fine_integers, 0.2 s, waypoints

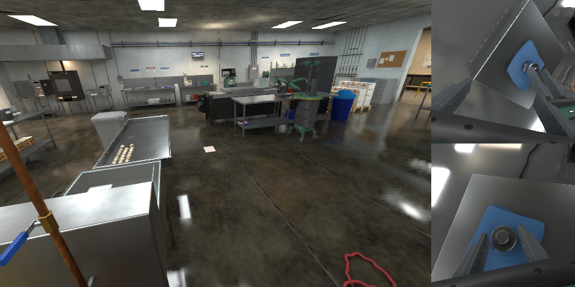R 587 237 131, 50 25 -83, 44 -90 0, 50. L 490 385 225, 22 -45 -87, 39 -77 50, 106. Base. Camera -3457 2854 759, 90 -20 -39, -23 -97 -4
58713,23684,13095,-28057,-6568,-8591,4966,48957,38531,22489,25543,6083,1616,10620,0,0,0

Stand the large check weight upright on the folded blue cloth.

58685,23678,13918,-28058,-6562,-8605,4966,48958,38555,22490,25541,6083,1617,10620,11,1,1
